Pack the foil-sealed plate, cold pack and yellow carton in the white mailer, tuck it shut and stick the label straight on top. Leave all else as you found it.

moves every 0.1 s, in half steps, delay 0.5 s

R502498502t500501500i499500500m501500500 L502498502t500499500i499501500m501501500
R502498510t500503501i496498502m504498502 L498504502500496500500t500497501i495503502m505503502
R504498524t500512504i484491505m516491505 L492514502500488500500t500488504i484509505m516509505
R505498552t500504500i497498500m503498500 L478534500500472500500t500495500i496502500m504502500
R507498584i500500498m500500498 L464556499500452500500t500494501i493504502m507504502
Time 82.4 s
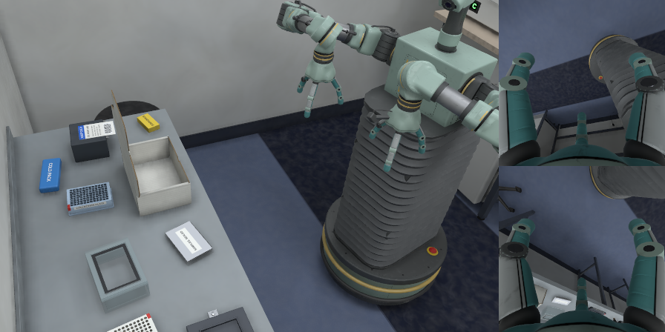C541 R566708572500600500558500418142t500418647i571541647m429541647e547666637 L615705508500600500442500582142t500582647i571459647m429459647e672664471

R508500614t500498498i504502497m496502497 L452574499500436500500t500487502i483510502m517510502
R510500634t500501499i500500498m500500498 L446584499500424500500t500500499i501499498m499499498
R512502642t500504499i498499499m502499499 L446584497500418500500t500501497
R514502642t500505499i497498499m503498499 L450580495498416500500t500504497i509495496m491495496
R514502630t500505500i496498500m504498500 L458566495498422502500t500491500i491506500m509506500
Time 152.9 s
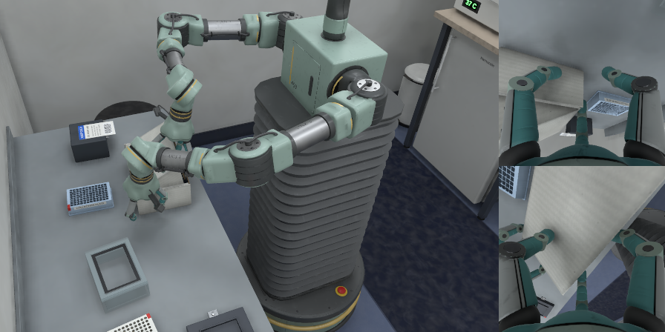C541 R457725512483598494593518533091t500446646i546526646m454527646e453658584 L439740479485596522465515408070t500543647i537479646m463479647e514668448

R506520504506500478500i501499500
R506516504504500486500i501500500m500499500
R504510504t500503500i501502499m499502499
R504504504502500496500 Lm501500500
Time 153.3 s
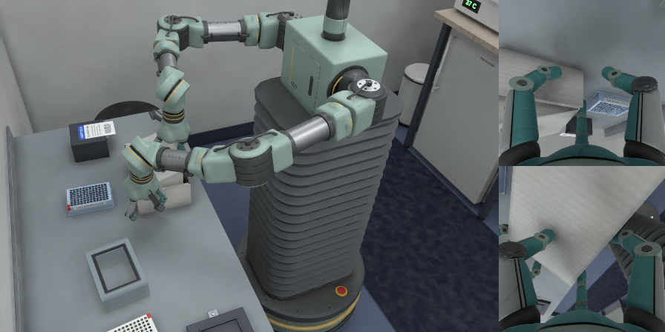C541 R459727512499600499594502534089t500446647i544525646m454526646e454660582 L438740479485596522465515408070t500543647i537479646m463478647e514668448

Rt500503500
Ri501501500m500501500
Rt500503500
Lm501500500
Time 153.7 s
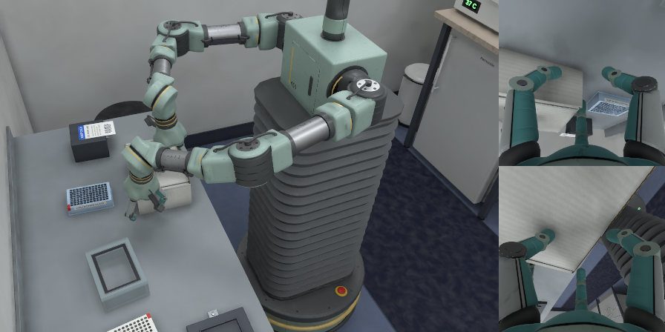C541 R459730513512599504594488533088t500447647i545525647m455524647e454663581 L438741479485596522465515408070t500543647i537479646m463477647e514668448

R504498502 L502492500
R504490504 L498484500
R504476510500500494500i498499500m502499500 L494466498500502500500t500498500i499501500m502501500
R506460530496496488500t500508499i489494499m511494499 L490442500496510500500t500492498i491505498m509506498
R507452558492492476500t500514498i480489497m520489497 L492420502492522500500t500485497i483510496m517511496
R513458598485486462500t500502500i498499500m502499500 L502406510482544502500t500499500i499500500m500501500
R520464630475482450500t500500501i502501501m498501501 L514400520474562502500t500501501i501499501m499500501
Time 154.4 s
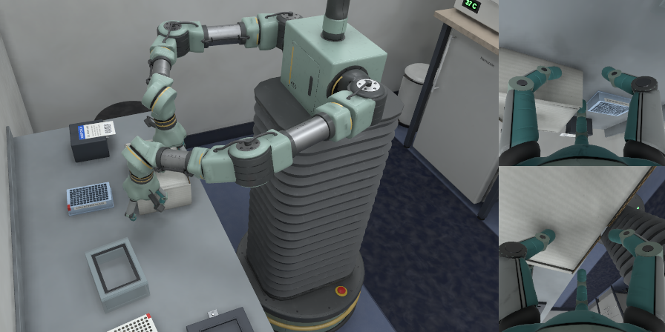C541 R459730513512599504594487533090t500447647i546526646m454526646e454663580 L438740479485596522465515408070t500543647i537479646m463478647e514668448

R526468652461478443500t500497501 L532400530468576504500t500502501i503498502m496498502e490432520
R532464658449478443500t500502500i497498500m503498500 L543406537464582505500i500500501e496430514
R538456659439480447500t500509499i488493498m512493498 L551414539462582507500e506432506
R542446653427486457500t500505500i496498500m504498500 L550424535466576508500
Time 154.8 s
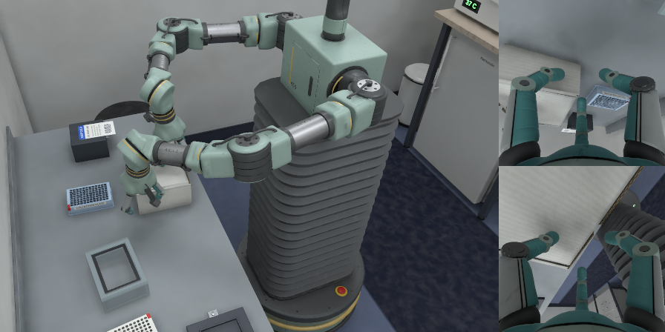C541 R460725516518598503592482535070t500456646i537521646m463521646e453661585 L437733478486597521461514409053t500535645i530483645m471483645e513665449

R544434647414492469500t500507499i493496499m507496499 L542442527472562506500
R540426639402502485500t500501500i500500501m500500501 L530460516480544504500
R532418624392514504500t500504499i495497499m505497499 L518478508490526502500
R515420604392528524500t500511497i487493496m513493496 L510488502496512502500
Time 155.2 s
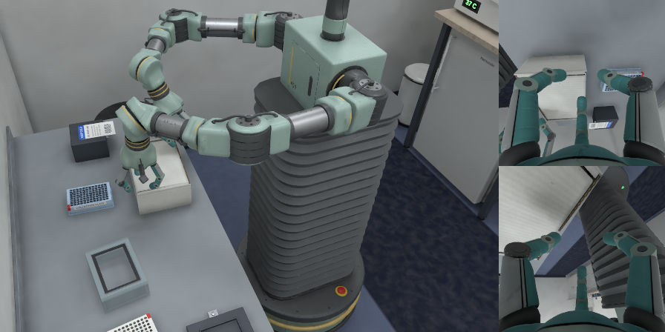C541 R465719541549586487577464552069t500457647i537521646m464521646e453669622 L441716483490599508425498434053t500535646i530483646m470483646e513651451

R485430574399542547500t500504501i499499501m501499501
R451448545415556563500t500505500i494496499m506496499
R414474519437564571500t500497502i503502502m497502502
R386502502459570571500t500503501i499499501m501499501
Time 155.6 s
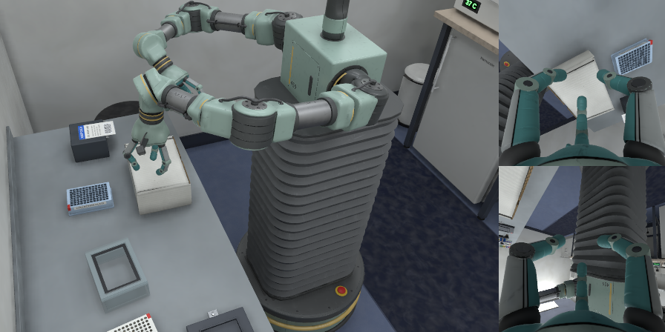C541 R471710561564565458569477568054t500464646i530517646m470517646e464674649 L447708487488599497409487461053t500534646i530483646m470483646e514645451

R368530490479570568500t500503500i497498500m503498500
R364554484495568562500t500501500i500500501m500500501
R364570480507564554500t500502499i498499499m502499499
R376574480513558546500t500512496i487493494m513492494
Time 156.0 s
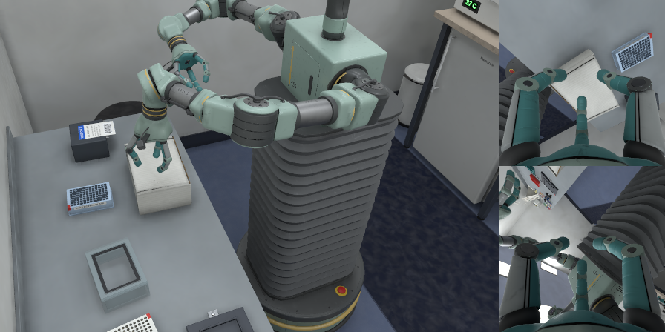C541 R467697575535535413581535547040t500470646i524514645m476513645e494668680 L448706487487599495407486467053t500534646i530483646m470483646e515645450

R402564481513548536500t500502500i500500501m501500500
R426552483512538528500t500508497i489494496m511494496
R444542483512530524500t500496502i506503503m494504503
R448542487512528522500t500497502m495503503
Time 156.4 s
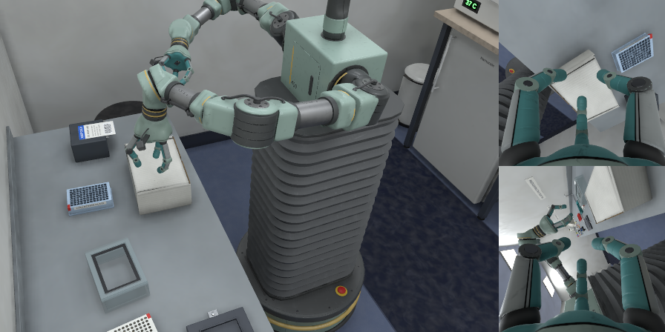C541 R448700574493528404574566514037t500472646i522513646m478513646e497668682 L448706487487599495407486467053t500534646i530483646m470483646e515645451

R438556485518536526500e439512449
R426574483524546530500e429534433
R424586479530554534500
R432586481531558538500
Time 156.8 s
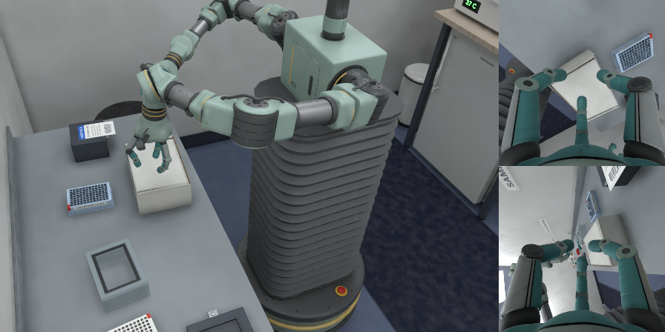C541 R428713571458529414558581499022t500479644i515509644m485509643e489673676 L448707487487599495407486467053t500534646i530483646m470483646e515645451

R450576481531558540500
R468562484531554538500
R486542488526544532500
R496526492518534524500
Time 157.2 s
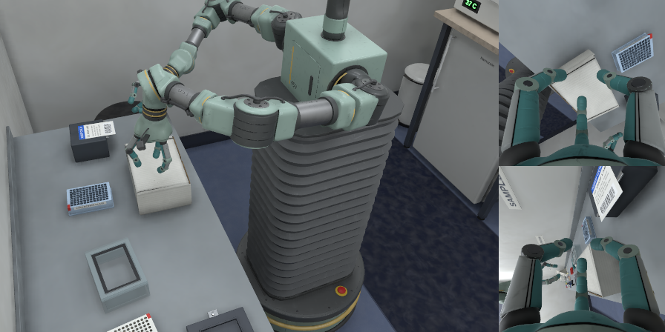C541 R419721569441529424547588497033t500475647i521512646m479512647e482674671 L448706487487599495407486467053t500534646i530483646m470483646e515645451

R500512496510520516500
hold
hold
R502496498500502500500
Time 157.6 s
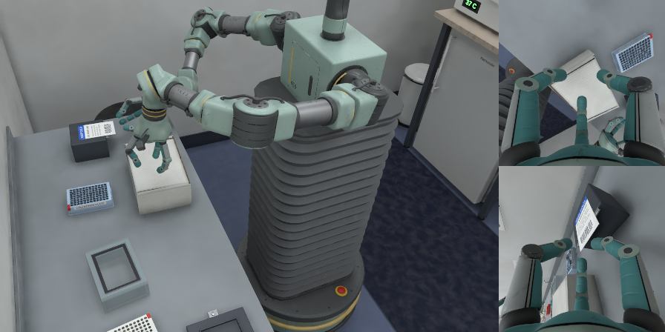C541 R407735566414523455524597502034t500475647i522512646m479512647e470689652 L448707487487599495407486467053t500534646i530483646m470483646e515644451

hold
R504496498
hold
hold
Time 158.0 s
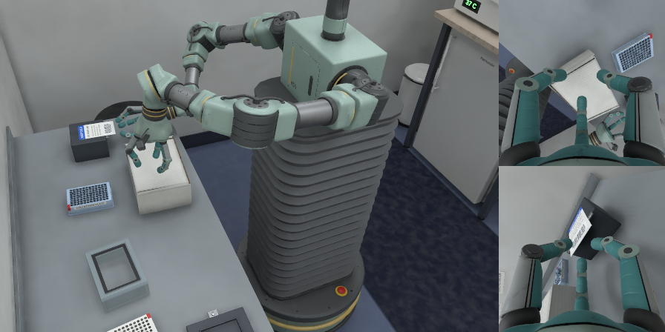C541 R407737566408517466516599506034t500475647i522512646m479512647e469694648 L448706487487599495407486467053t500534646i530483646m470483646e515644451

hold
L504498498
hold
hold
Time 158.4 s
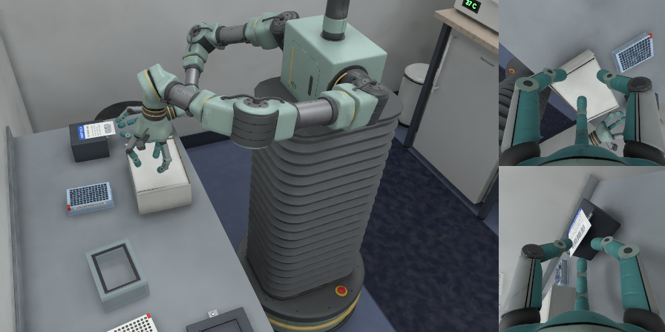C541 R407737566407517467516598505034t500475647i522512646m479512647e469695648 L448706487487599495407486467053t500534646i530483646m470483646e515644451

R494496496t500501500i499500500m502499499
R486496494t500505498i495497498m507496497
R474496490t500503500i498499501m503498500
R468498486t500504501i497499501m502499501
R470498488t500501500i499500500m501500500
R480496490t500508497i490494495m510494495
R490496494t500501500i499499500m501500500
Rm498501501
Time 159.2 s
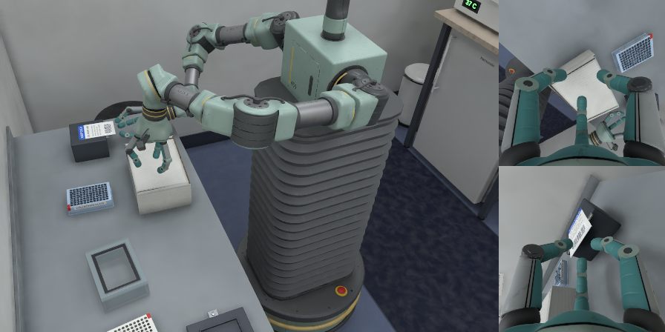C541 R405737565407517467516598505028t500477646i520511645m482511645e468695647 L448707487487599495407486467053t500534646i530483646m470483646e515645450

hold
R502496500t500503500i499499501m501499501
Rt500505500i496498500
Ri496498500
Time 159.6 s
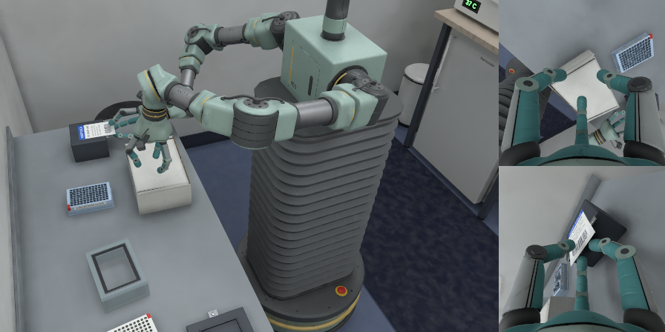C541 R401738564407517467516598505022t500481646i517510645m484509645e467694645 L448707487487599495407486467053t500534646i530483646m470483646e515645450

Rt500504500i496498500m504498500
Rt500505500i496498500m504498500
Ri496498500m504498500
Rt500505500i496498500m504498500
